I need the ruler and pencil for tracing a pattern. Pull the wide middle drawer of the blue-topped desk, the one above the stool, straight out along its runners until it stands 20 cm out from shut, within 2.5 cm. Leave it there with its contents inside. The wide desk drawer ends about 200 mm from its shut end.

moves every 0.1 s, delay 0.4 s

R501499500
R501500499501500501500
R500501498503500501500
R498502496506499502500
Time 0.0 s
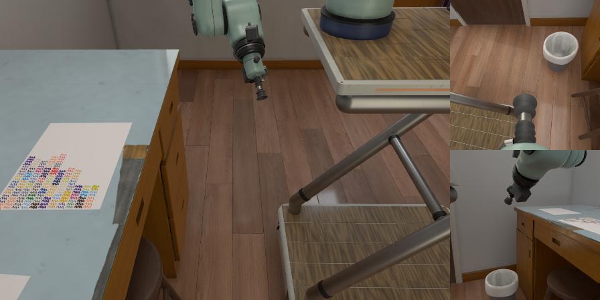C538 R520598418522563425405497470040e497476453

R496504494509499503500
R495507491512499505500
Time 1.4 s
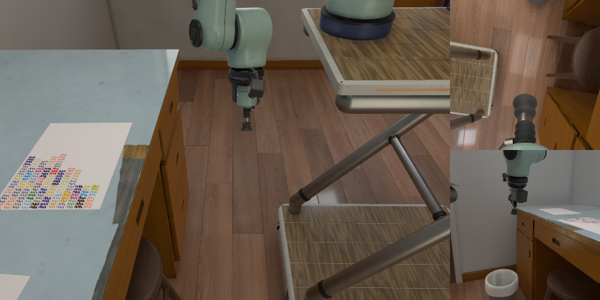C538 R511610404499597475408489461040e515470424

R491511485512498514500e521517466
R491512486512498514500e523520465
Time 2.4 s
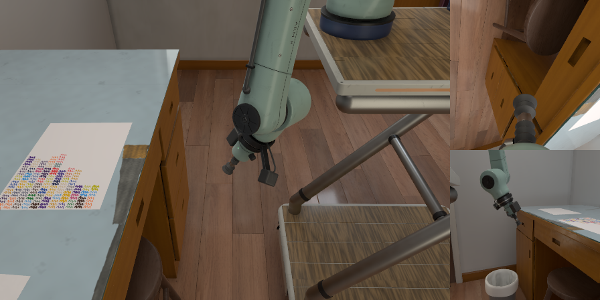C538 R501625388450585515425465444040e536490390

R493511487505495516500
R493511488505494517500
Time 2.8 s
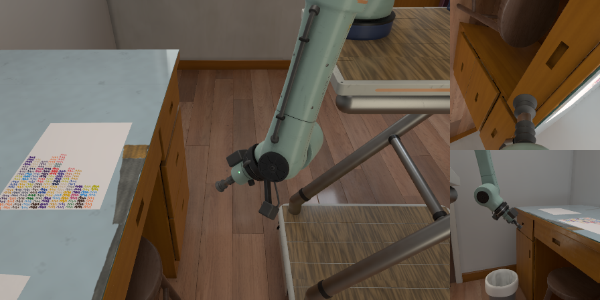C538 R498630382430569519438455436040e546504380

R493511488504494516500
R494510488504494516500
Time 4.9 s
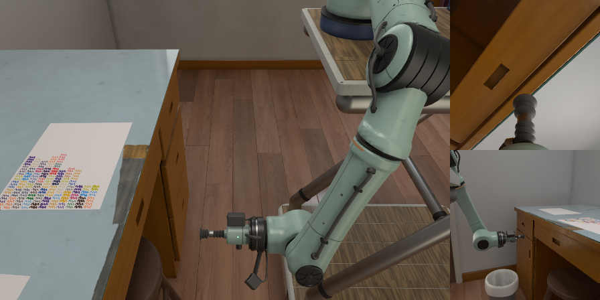C538 R488645365400500501499443418040e570559373

R491499502
R482498503
R468498505
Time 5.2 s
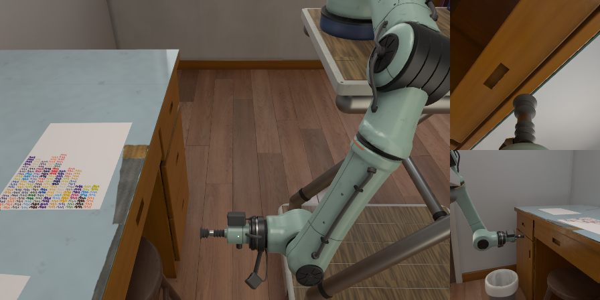C538 R488645365400500501499443418040e570559373

R456499507
R452499508e471511509
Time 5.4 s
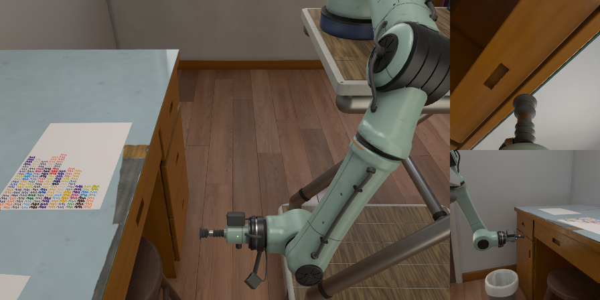C538 R488645365400500501499443418040e570559373

R453498507500500501460
R463498505
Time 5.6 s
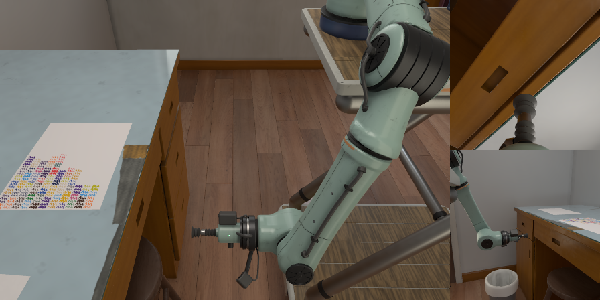C538 R482645366400500501499442418040e567560374

R474499503
R482498502
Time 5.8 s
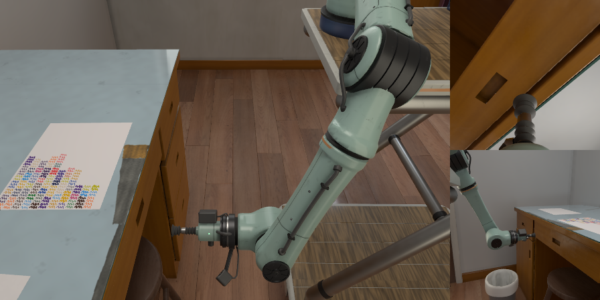C538 R471645367400500502499442418040e561561375

R487498501
R492499501
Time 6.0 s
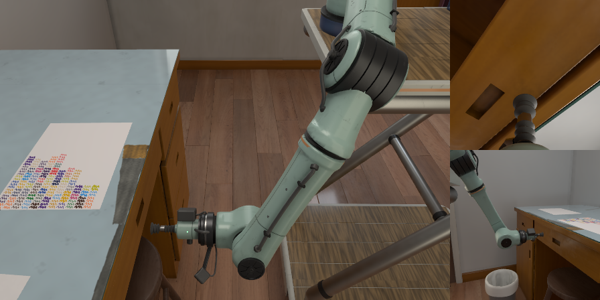C538 R461645368400499502499443418040e555564378

R496499501
R498500501
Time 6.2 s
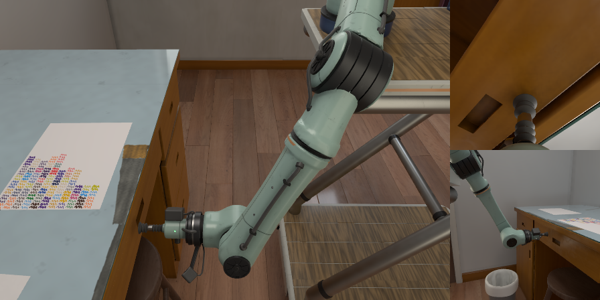C538 R456645369400499502499443418000e550565379

hold
hold
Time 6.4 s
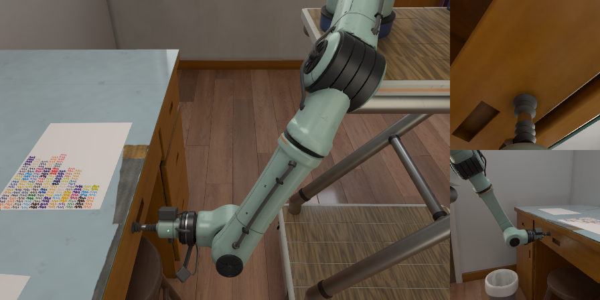C538 R453645369400499502499443418000e548565380

R502500501
R507500501
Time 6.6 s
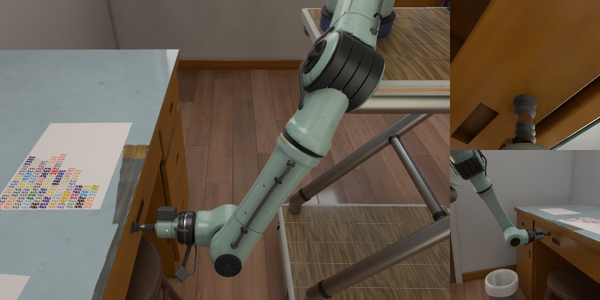C538 R453645369400499501499443418000e547566380

R515500501
R525500500
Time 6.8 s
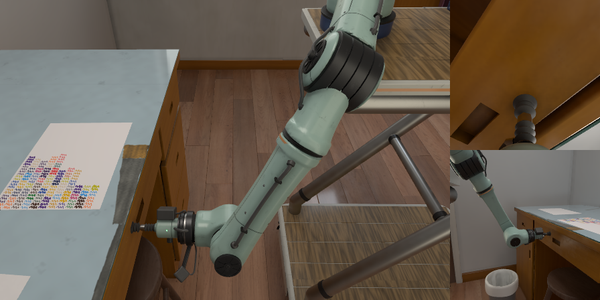C538 R453645369400500501499443418000e547566381

R534500500e525495490
R539500500
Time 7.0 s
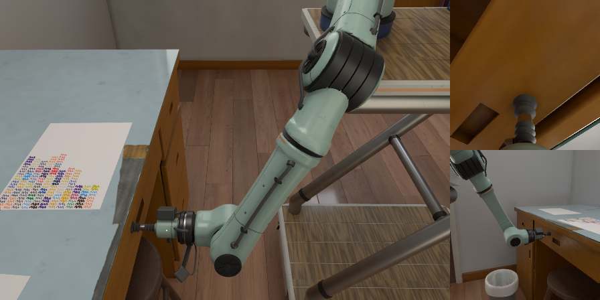C538 R453645369400500501499443418000e547565380

R541500500500500500500
R541500500
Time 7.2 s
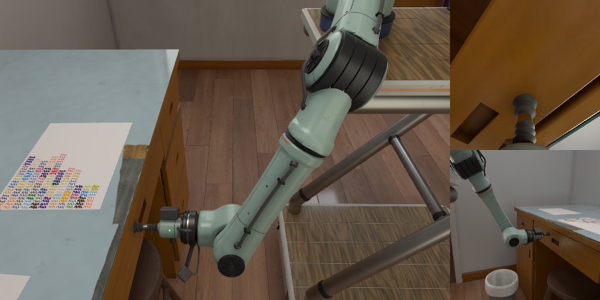C538 R455645369400499501499442418000e548565380

R541500499
R541500499
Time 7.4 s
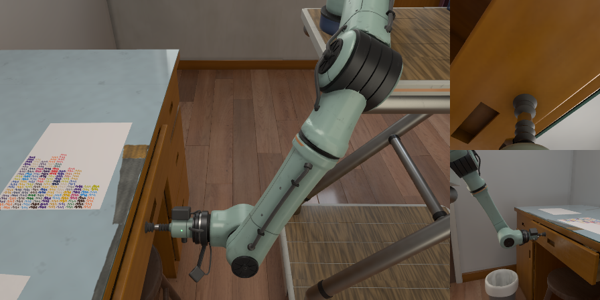C538 R462645369400500501499443418000e553564378

R541500499e528495494
R541500499
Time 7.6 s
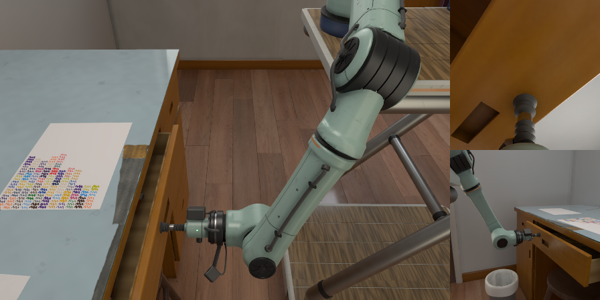C538 R470645369400500501499443418000e558562376

R542500499
R541500499
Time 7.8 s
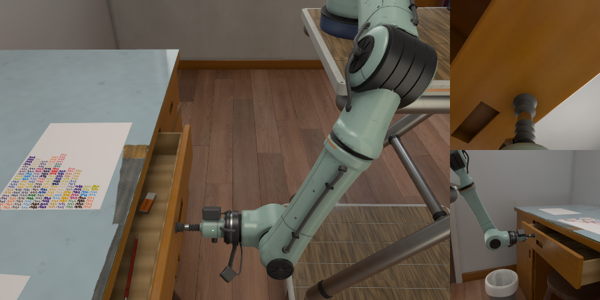C538 R478645369400500501499443418000e563561375

R535500499
R529500500
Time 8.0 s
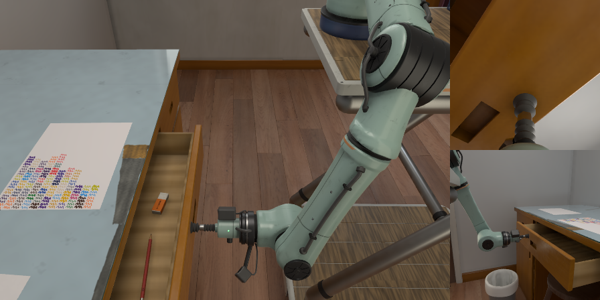C538 R485645369400500501499443418000e568560374

R523500500
R518500500
